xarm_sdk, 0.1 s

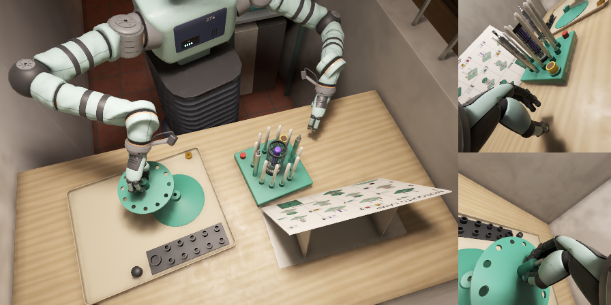R 494 -373 181, 0 -1 -100, 62 -78 1, 18, tips 12 23 104, 20 53 106, 5 54 105. L 509 221 64, 0 0 -100, -77 64 0, 30, tips 12 -18 105, 20 -61 106, 5 -61 105. Base. Camera 905 -325 1000, -41 22 -89, 49 87 -1
right.set_servo_cartesian([494.1, -373.3, 181.3, 179.6, 0.1, 38.5])
right.set_gripper_position(192)
right.move_thumb(12.2, 23.1, 104.5)
right.move_index(20.5, 53.5, 105.7)
right.move_middle(4.9, 54.3, 104.9)
left.set_servo_cartesian([509.3, 221.5, 63.7, -179.8, 0.1, -129.9])
left.set_gripper_position(316)
left.move_thumb(12.3, -18.1, 105.0)
left.move_index(20.4, -60.8, 105.6)
left.move_middle(5.2, -60.6, 104.9)
base.move(0.0, 0.0, 0.0)

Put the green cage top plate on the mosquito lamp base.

right.set_servo_cartesian([505.6, -323.5, 197.3, 179.8, -0.1, 41.0])
right.set_gripper_position(36)
right.move_thumb(13.2, 30.1, 103.0)
right.move_index(19.8, 49.9, 105.0)
right.move_middle(4.8, 51.6, 103.9)
left.set_servo_cartesian([509.4, 221.5, 63.5, -179.7, 0.0, -130.0])
left.set_gripper_position(319)
left.move_thumb(12.3, -18.2, 105.0)
left.move_index(20.4, -60.8, 105.5)
base.move(-0.1, 0.0, 0.0)
